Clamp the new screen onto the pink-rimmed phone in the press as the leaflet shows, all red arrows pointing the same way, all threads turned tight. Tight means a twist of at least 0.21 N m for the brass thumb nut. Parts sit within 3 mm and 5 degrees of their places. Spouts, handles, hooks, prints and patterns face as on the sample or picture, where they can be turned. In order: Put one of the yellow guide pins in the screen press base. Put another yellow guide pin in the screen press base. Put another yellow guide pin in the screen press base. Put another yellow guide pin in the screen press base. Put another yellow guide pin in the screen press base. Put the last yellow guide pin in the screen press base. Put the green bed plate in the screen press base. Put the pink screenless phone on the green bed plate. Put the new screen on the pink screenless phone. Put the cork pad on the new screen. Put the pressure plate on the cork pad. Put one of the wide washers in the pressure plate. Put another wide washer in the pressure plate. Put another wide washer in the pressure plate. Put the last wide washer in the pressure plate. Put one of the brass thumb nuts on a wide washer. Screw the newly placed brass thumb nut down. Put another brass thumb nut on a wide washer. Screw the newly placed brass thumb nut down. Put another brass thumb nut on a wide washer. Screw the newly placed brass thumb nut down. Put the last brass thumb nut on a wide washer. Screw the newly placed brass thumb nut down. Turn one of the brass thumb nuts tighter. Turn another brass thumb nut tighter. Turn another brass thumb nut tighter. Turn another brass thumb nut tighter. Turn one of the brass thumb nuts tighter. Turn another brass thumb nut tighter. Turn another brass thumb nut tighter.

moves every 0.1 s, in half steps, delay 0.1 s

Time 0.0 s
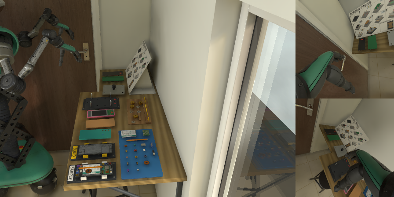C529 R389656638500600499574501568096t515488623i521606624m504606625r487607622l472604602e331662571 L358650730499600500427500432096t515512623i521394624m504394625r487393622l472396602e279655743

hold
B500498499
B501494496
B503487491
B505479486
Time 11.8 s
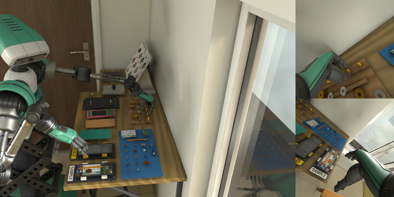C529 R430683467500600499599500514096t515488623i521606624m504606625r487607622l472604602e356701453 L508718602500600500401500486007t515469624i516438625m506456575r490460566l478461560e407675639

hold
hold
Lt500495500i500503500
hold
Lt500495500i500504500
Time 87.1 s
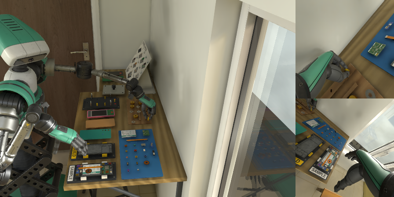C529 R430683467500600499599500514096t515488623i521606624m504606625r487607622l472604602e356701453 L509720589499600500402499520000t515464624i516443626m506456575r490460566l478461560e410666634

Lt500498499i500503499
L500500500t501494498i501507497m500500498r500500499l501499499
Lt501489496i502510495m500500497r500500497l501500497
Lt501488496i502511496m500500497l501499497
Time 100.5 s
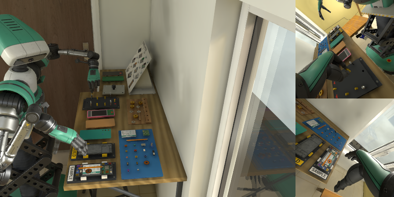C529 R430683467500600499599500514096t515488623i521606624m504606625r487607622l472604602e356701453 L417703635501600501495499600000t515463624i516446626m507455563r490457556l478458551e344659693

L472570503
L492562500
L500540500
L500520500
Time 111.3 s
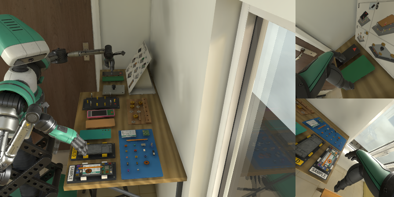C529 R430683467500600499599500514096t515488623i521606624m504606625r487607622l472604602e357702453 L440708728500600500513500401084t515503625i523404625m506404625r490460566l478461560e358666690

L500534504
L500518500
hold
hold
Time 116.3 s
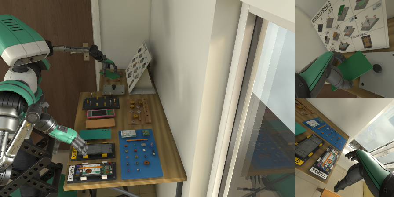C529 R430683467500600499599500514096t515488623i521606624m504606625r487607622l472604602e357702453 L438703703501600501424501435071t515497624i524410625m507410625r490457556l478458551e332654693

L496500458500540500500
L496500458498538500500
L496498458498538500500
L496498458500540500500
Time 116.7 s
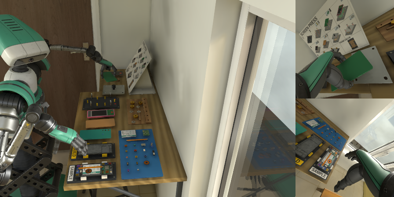C529 R430683467500600499599500514096t515488623i521606624m504606625r487607622l472604602e357702453 L437703694501600501409501460071t515497624i524410625m507410625r490457556l478458551e329651692

L496498458500540500500
L496498458500540500500
L496498458500540500500
L496500458500540500500
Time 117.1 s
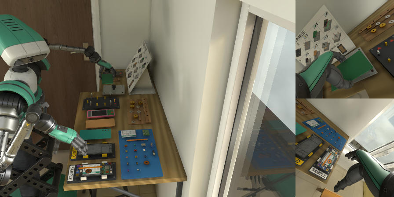C529 R430683467500600499599500514096t515488623i521606624m504606625r487607622l472604602e357702453 L436703685501600501401501488071t515497624i524410625m507410625r490457556l478458551e327650692

L496500458500538500500
L496498458500538500500
L498498458500540500500
L498498458500540500500
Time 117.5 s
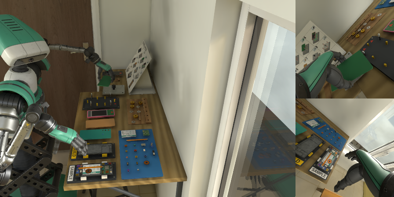C529 R430683467500600499599500514096t515488623i521606624m504606625r487607622l472604602e357702453 L435703676501600501401501516071t515497624i524410625m507410625r490457556l478458551e327650692

L496500458500540502500
L496500458498540502500
L496500458500540500500
L496500458500538500500
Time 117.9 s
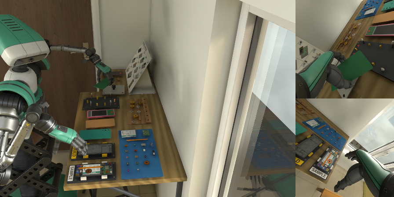C529 R430683467500600499599500514096t515488623i521606624m504606625r487607622l472604602e357702453 L434703667500600500410500544071t515497624i524410625m507410625r490457556l478458551e330652692

L496500458500538500500
L496500458500540500500
L496500458500540502500
L496500458500540502500
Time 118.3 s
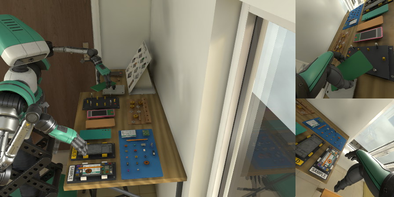C529 R430683467500600499599500514096t515488623i521606624m504606625r487607622l472604602e357702453 L434703659501600500426501568071t515497624i524410625m507410625r490457556l478458551e335655693

L498502458500540500500
L496504458500540500500e534514499
L496506458500538500500
L496506458500538500500
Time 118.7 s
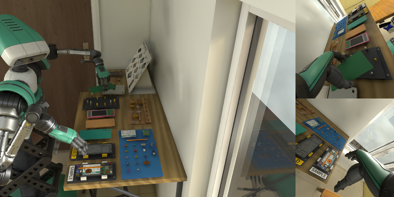C529 R430683467500600499599500514096t515488623i521606624m504606625r487607622l472604602e357701453 L433704650500600500449500586071t515497624i524410625m507410625r490457556l478458551e342660693

L496512458500540502500
L498516462500540502500
L497526468500534500500
L497542478500522500500
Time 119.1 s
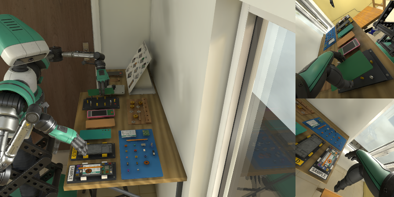C529 R430683467500600499599500514096t515488623i521606624m504606625r487607622l472604602e356701453 L432706641500600500476500597071t515497624i524410625m507410625r490457556l478458551e350664692

L499548488500512500500
L500542498
L500528500
Lt502487500i499507500m500506499
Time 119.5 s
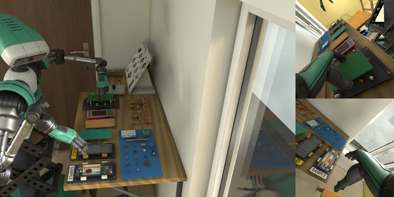C529 R430683467500600499599500514096t515488623i521606624m504606625r487607622l472604602e356701453 L432715638500600500487500599071t515497624i524410625m507410625r490457556l478458551e353667691

hold
hold
hold
hold
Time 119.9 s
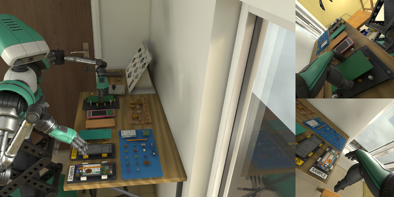C529 R430683467500600499599500514096t515488623i521606624m504606625r487607622l472604602e356701453 L432717638500600500487500599071t517497624i523410625m507410625r490457556l478458551e353667691

Lt499487500
hold
hold
L500502502500502500500
L502506502500504500500
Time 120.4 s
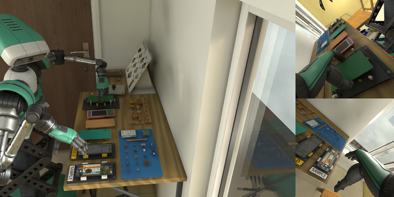C529 R430683467500600499599500514096t515488623i521606624m504606625r487607622l472604602e356701453 L432717638500600500487500599071t516497624i523410625m507410625r490457556l478458551e353667691

L502506502500504500500
L500504500
L500504500
L500506500
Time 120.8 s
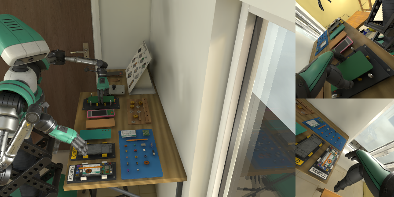C529 R430683467500600499599500514096t515488623i521606624m504606625r487607622l472604602e356701453 L432718638500600500489500599071t516497624i523410625m507410625r490457556l478458551e354668690

L500510500
L500512500
L500512500
L500508500
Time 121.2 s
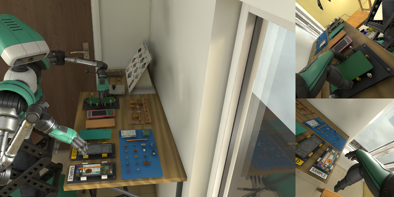C529 R430683467500600499599500514096t515488623i521606624m504606625r487607622l472604602e356701453 L432720638500600500489500599071t516497624i523410625m507410625r490457556l478458551e354669690

L500504500
hold
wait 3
Lt500494501i500503501m500503500
Lt501500500i500500501m500501500
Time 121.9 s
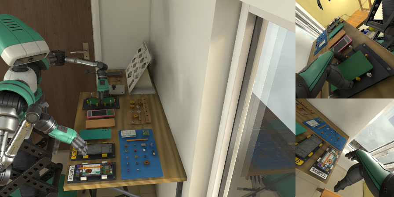C529 R430683467500600499599500514096t515488623i521606624m504606625r487607622l472604602e356701453 L432721638500600500489500599071t516497624i523410625m507410625r490457556l478458551e354669690

L500502500t500501500i500499500m500499500
Lt500501500i500498499m500498500
Lt500501500i500497499m500497500
Lt500502500i500497500m500496500
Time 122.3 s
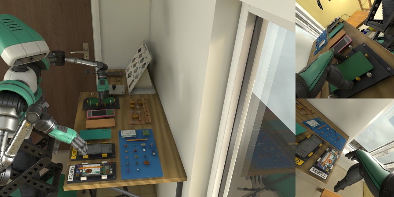C529 R430683467500600499599500514096t515488623i521606624m504606625r487607622l472604602e356701453 L432721638500600500489500599075t516499624i524409625m507409625r490457556l478458551e354669690

Lt499505500i500495500m500493500r500501504l500500502
Lt499506500m500493501l500501503
Lt499504500i500498500m500494501r500502507l501503504
Lt499500500m499496501l501502505
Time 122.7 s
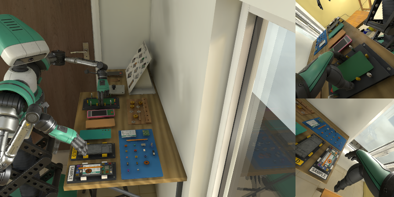C529 R430683467500600499599500514096t515488623i521606624m504606625r487607622l472604602e356701453 L432721638500600500489500599084t515503624i524404625m507405625r490458559l478459553e354669690

Lt500498500m499497500r500499503l500500503
Lr500500502l500500503
L500500500r500500502
L500498500r500501503l501500502
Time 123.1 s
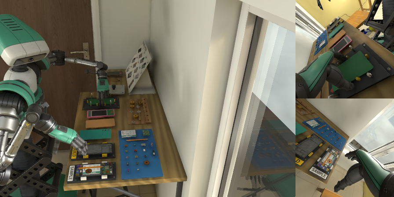C529 R430683467500600499599500514096t515488623i521606624m504606625r487607622l472604602e356701453 L432721638500600500489500599085t515503624i524403625m506402625r490459564l478461558e354669690

L500488500r500501501
L500470500m500501500r500501501
L500448496m501503500
L500430488
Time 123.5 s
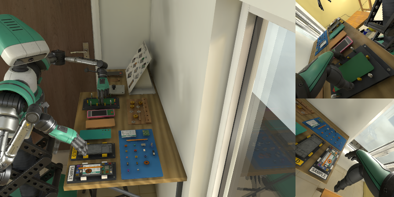C529 R430683467500600499599500514096t515488623i521606624m504606625r487607622l472604602e356701453 L432717638500600500489500599085t515503624i524403625m506401625r490460566l479460559e354668690

L503428466500496500500
L507444432e532494493
L512466406500496500500
L514484395498494500500
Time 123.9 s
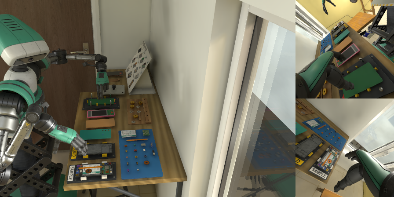C529 R430683467500600499599500514096t515488623i521606624m504606625r487607622l472604602e356701453 L433704629500600501487499599084t515503624i524403625m507403625r490460566l479460559e357667690

L514500395498494500500
L514512397498494500500
L512530414
L506548446500496500500
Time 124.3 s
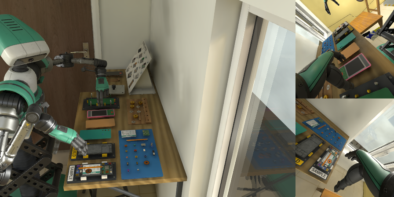C529 R430683467500600499599500514096t515488623i521606624m504606625r487607622l472604602e356701453 L436705607500600500483500598084t515503624i524403625m507403625r490460566l479460559e370670685

L501554476
L500544492
L500528498
Le496496504
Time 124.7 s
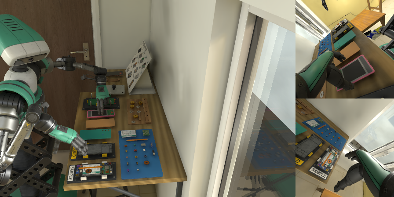C529 R430683467500600499599500514096t515488623i521606624m504606625r487607622l472604602e356701453 L437715602500600501481499598084t515503624i524403625m507403625r490460566l479460559e373675682

hold
hold
hold
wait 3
L500508502498502500500
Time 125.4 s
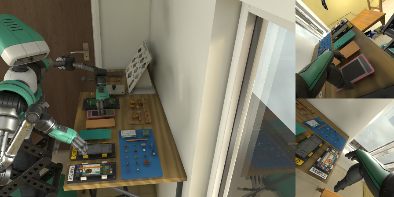C529 R430683467500600499599500514096t515488623i521606624m504606625r487607622l472604602e356701453 L437715602500600500481500598084t515503624i524403625m507403625r490460566l479460559e373674682

L500518504
L500526504498502500500
L500526502
L502522502
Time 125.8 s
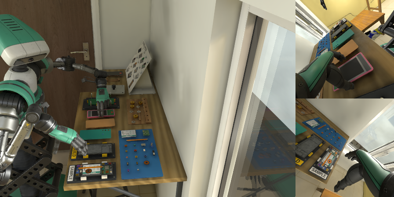C529 R430683467500600499599500514096t515488623i521606624m504606625r487607622l472604602e356701453 L437719602500600499483501599084t515503624i524403625m507403625r490460566l479460559e372676682

L500514500
L500508500
hold
hold
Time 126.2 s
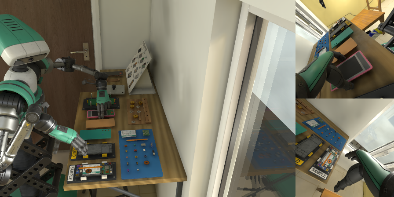C529 R430683467500600499599500514096t515488623i521606624m504606625r487607622l472604602e356701453 L437722603500600499483501598084t515503624i524403625m507403625r490460566l479460559e372677682

Lt500498500i500504500m500503500
Lt500495500i500507500m500505500
Lm500505500
Lt500496500i500506500m500505500
Lt500496500i500502500m500505500
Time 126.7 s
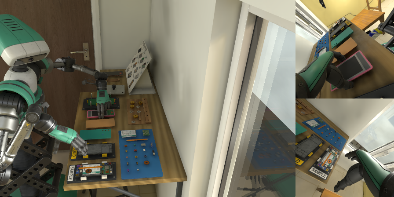C529 R430683467500600499599500514096t515488623i521606624m504606625r487607622l472604602e356701453 L437722602500600499483501599075t515499624i524409625m507408625r490460566l479460559e372677682

Lt500498500i500503500m500501500
Lt500493501i500504501m500502500r500500498l500500499
Lt500488501i500507501m500504500r500500497l500500497
Lt500487501
Lm500505500r500500497
Li499507500r500500497l501499498
Lt501489500l501499498
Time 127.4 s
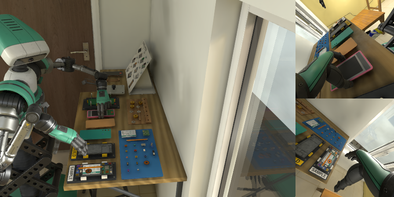C529 R430683467500600499599500514096t515488623i521606624m504606625r487607622l472604602e356701453 L437722603500600499483501599072t515497625i524411626m507410625r490460563l478460556e372677682

Lr500500497l501499498
L500496500l500500498
L498480500r500499497l500500498
L498460500
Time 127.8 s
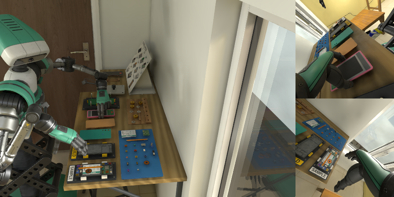C529 R430683467500600499599500514096t515488623i521606624m504606625r487607622l472604602e356701453 L437722603500600499483501599072t515497625i524411625m507410625r490460559l479459554e372677682

L498436504t501488500r500499498l500499498
L497420516500502500500
L492426546
L489446580500502500500r500499499
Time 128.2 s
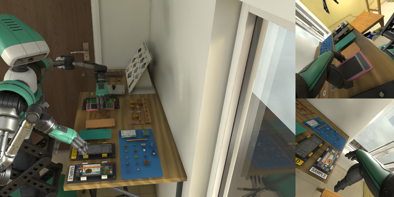C529 R430683467500600499599500514096t515488623i521606624m504606625r487607622l472604602e356701453 L436708605500600499484501599072t515497625i524411625m507410625r490459557l478459552e372673683

L484470599502504500500
L484490607e441472528
L484508607r499498499
L486522599502502500500
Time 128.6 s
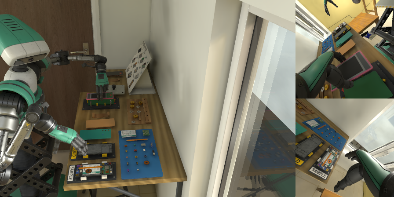C529 R430683467500600499599500514096t515488623i521606624m504606625r487607622l472604602e356701453 L433703626501600499485501599072t515497624i524411625m507410625r490458556l478458551e361668688

L489544570
L495558536502502502500
L500554512
L500536502
